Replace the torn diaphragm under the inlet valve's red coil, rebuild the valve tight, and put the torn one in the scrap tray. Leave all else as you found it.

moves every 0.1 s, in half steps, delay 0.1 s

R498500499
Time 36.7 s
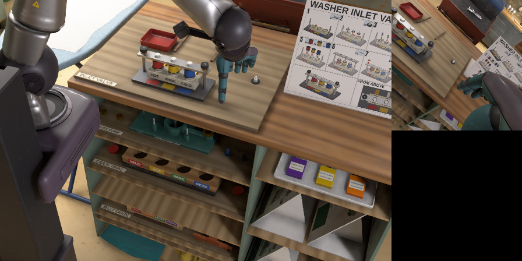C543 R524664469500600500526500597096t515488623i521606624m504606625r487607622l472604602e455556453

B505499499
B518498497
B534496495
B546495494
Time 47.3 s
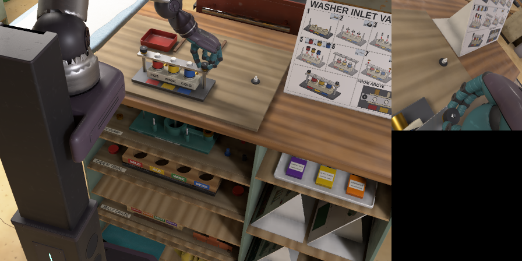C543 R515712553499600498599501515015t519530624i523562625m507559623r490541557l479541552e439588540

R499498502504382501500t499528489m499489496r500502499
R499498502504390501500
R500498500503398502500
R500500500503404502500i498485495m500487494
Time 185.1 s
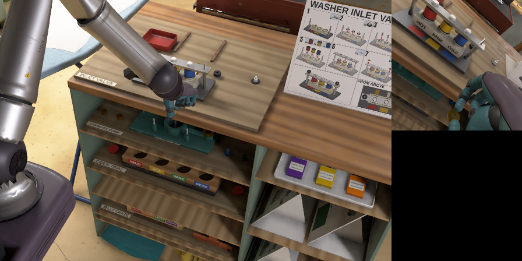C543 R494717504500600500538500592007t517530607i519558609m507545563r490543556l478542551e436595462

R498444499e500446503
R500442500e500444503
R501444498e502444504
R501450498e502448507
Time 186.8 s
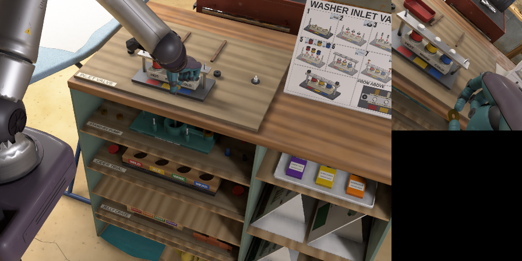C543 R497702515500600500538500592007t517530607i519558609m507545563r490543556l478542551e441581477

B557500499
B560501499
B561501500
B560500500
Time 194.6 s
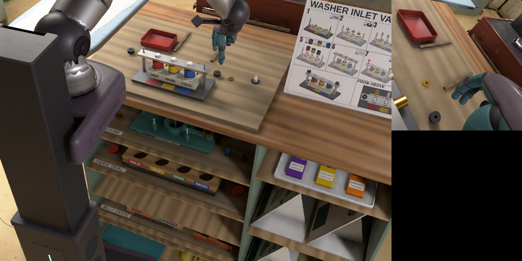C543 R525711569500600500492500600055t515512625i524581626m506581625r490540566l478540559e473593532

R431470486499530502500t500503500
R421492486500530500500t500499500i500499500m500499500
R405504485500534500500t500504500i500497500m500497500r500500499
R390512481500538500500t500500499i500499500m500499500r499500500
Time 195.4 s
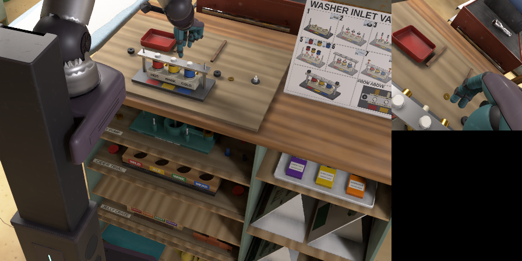C543 R495706565500600501533500594044t515517624i524576626m506576625r490540566l478540559e447578529

hold
R492500494500504500500
hold
hold
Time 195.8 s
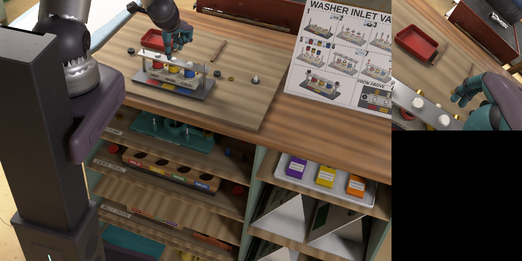C543 R491707564500600500538500592046t515516624i524577626m506577625r490540567l478540559e443578530

hold
R500512500
R502526501
R502538501
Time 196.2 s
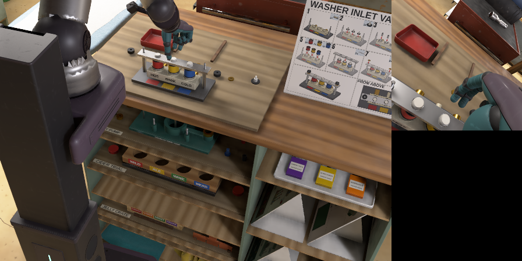C543 R491707564500600500539500592046t515516624i524577626m506577625r490540567l478540559e443578530

R501540498t500505500i500494500m500495500
R501534498
R500526497t500505500i500494500m500495500
R500516497t500504500i500493500m500495500
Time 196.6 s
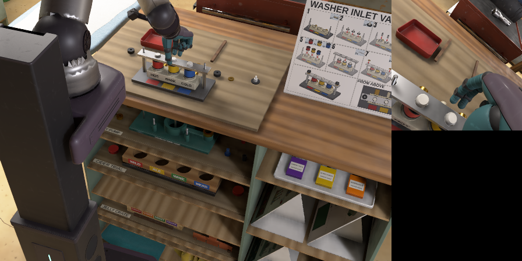C543 R491714564500600500538500592037t515520624i524572626m506573625r490540567l478540559e444584536

Rt500504500i500494500m500495500
Rt500504500i500493500m500495500
Rt500501500i500499499m500495500
Ri500497499m500499500
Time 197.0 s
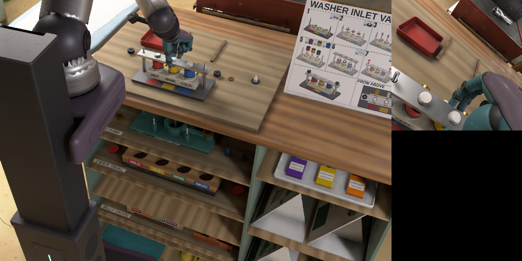C543 R491715564500600500539500592030t515523625i524567626m506568625r490540567l478540559e444585536

Rt500509498i499494498m500497498r500501498l501500499
Rt501518496i499490498m500494497r500500497l501500498
Rt502523494i498488497m500491497r500500497l501500497
Ri498488497r500500497
Ri498487497m499491497r500500497l500500498
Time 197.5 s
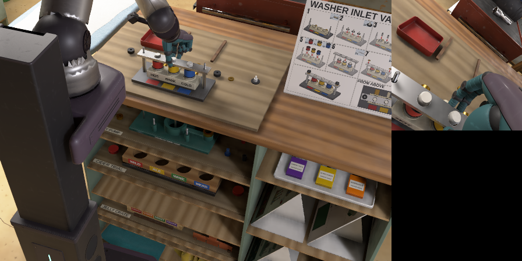C543 R491715564500600500539500592027t515524624i524566626m507567625r490540564l479540557e444585536

Rr500500497l500500498
R502500497i498487496r500500497l500500498
hold
R502500497r500501497l500501498
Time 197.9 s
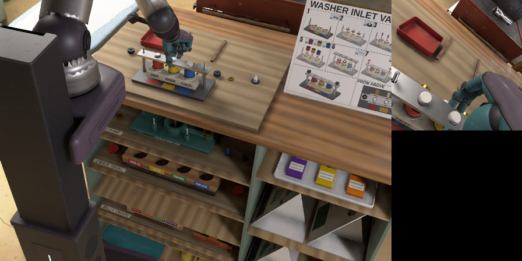C543 R491715564500600500538500592027t515524624i523566626m506566625r491540560l479540554e444585536

hold
hold
R502480497r499501498l500501498
R502462497
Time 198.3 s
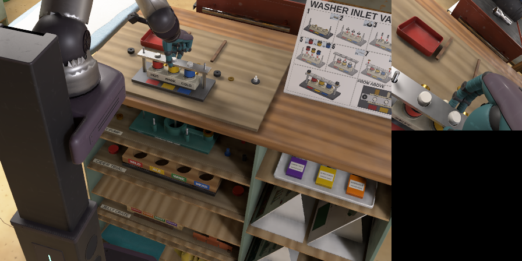C543 R491715564500600500538500592027t515524624i523566626m506566625r491541558l479541553e444585536

R502444497
R502442497r500502499e492450457
R502456497e494464468
Re496480482
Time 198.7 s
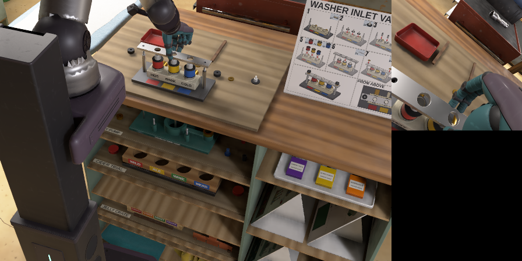C543 R491708564500600500538500592027t515524624i523566626m506566625r490542556l478542551e444579531

hold
hold
hold
R507492518
R518492540
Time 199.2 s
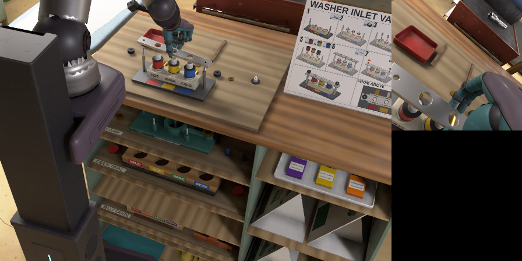C543 R491706564500600500538500592027t515524624i523566626m506566625r490543556l478542551e444577529

R530504574
R543520601
R550536618
R554544626e557568544
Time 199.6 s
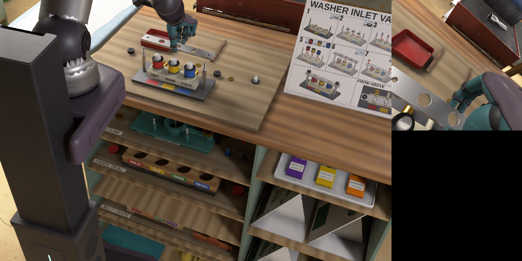C543 R496707576500600500538500592027t515524624i523566626m506566625r490543556l478542551e449581532

R553550628e564576542
R553554628e573582536
R553554631e583588529
R556552630503500500500e559602538
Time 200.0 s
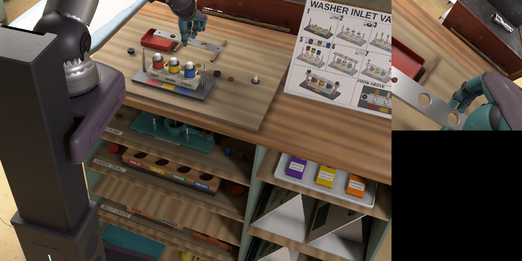C543 R504716596499600499538501592027t515524624i523566626m506566625r490543556l478542551e461593538

R557552631e520622554
R555552627
R545550615
R533548594t501522493
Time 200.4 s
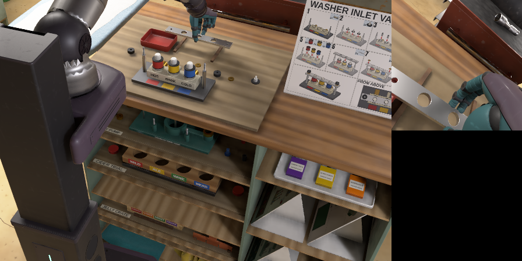C543 R512723614499600500538500592027t515524624i523566626m506566625r490543556l478542551e463607544

R519544559
R508540530501498498500
R502528511
hold
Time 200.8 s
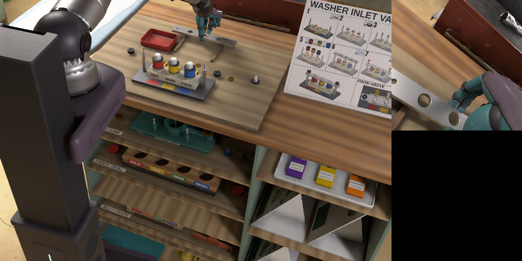C543 R516732627500600500538500593027t514524624i523565626m506566625r490543556l478542551e461625550

hold
hold
hold
R500500497t502517496i499491498m500493498
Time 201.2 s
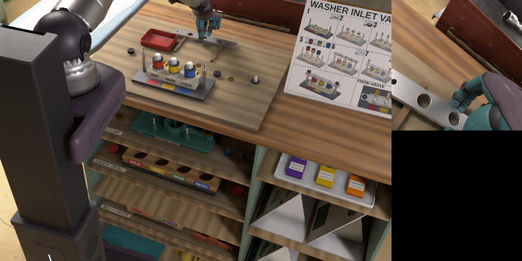C543 R516733627500600500538500593027t514524624i523565626m506566625r490543556l478542551e461626550

Rt501506499i500497499m500498499
Rt500499500i500501500m500501500
Rt500497500i500503500m500503500
Rt500495500i500505500m500505500
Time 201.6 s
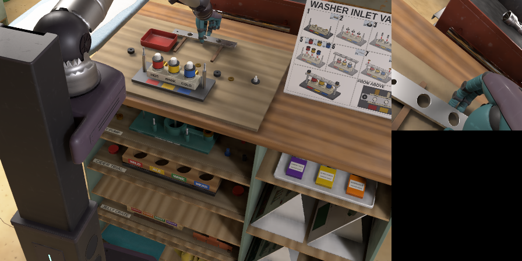C543 R516733627500600500538500593030t514523624i524567626m506567625r490543556l478542551e461626550

Ri500508500m500506500r500498504l500500503
Rt501499500i500505500m500504500r500499504l500499503
Rr500498507l501498506
R500494497t501497500i500504499m500504500l500499503
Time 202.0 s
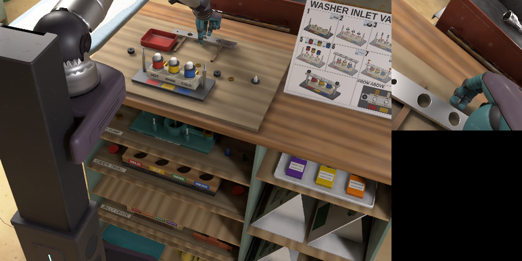C543 R516733627500600500538500593040t514519624i524574626m506573625r490542559l478541554e461627550

R500478497r500500504l500500503
R498458493t500505500i500495500m500495500r500500504l500499503
R488444476500492500500t500508500i500495500m500496500r500500502
R473440453500484500500t500505500i500497500r500499502l501499502e513408475
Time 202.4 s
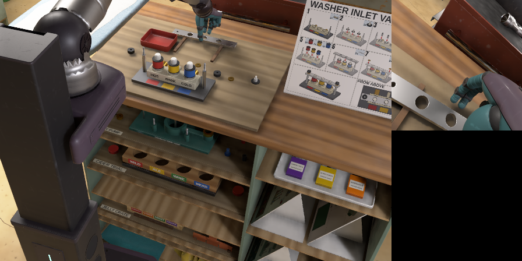C543 R516730627500600500537500593039t515520624i524574625m506573625r490541565l478539558e460624550

R452444423500476500500t500503500i500498500m500498500e533382455
R435450400500472500500t501510498i500494499m500494499r500500498l501501498e545372439
R422454386499468502500t500503500i500498500m500498500r500500499l500501500e546374427
R416454378499466502500t501510498i499495499m500495499r500500498l500500499e534386426
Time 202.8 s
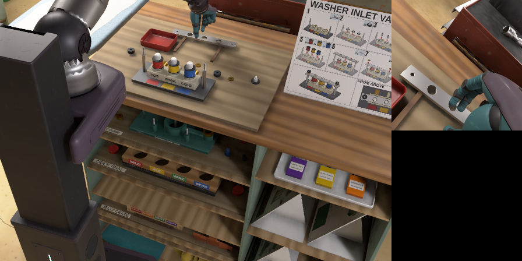C543 R509721615500600501526499596025t515528624i524568625m506568625r490540565l479539558e464608544

R415456376499466502500t499495501i500501501m500502501r500500501l500500501
R414458374500466500500
R415458373500466500500l500500501
R416458374499466502500
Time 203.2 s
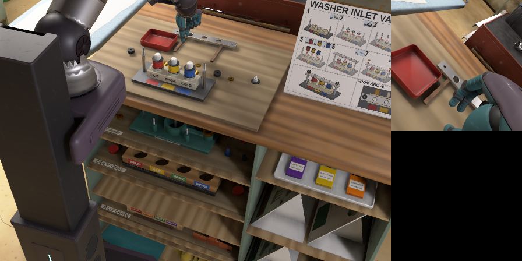C543 R495714594500600501506499600029t515525624i524569626m506569626r490540566l479539559e468587530

R418462375499466502500
R421466378499468502500
R431476395499472502500
R446484415499478502500
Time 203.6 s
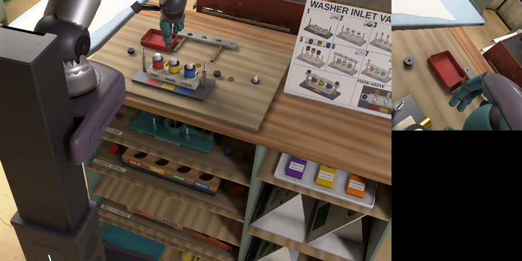C543 R482708575500600501489499599030t515525624i524569626m506570626r490540566l479539559e464576522

R466492445499486502500
hold
hold
hold
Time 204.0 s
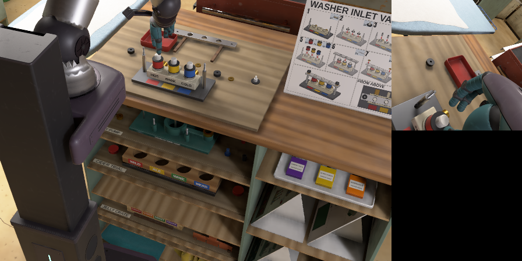C543 R478707569500600500483500599030t515525624i524569626m506570626r490540566l479539559e463574520

hold
hold
R501510498
R501522498
R500532500
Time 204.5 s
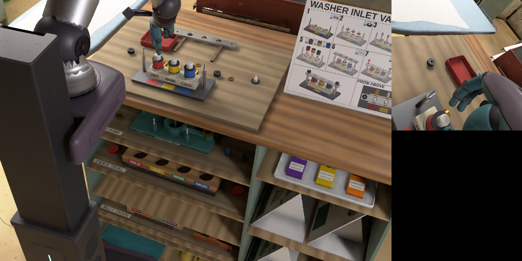C543 R478708569500600500483500598030t515525624i524569626m506570626r490540566l479539559e464575521

R498534499t500506500i500494500m500494500
R498528499
R500522497i500493500m500494500
Rt500505500i500493500m500494500
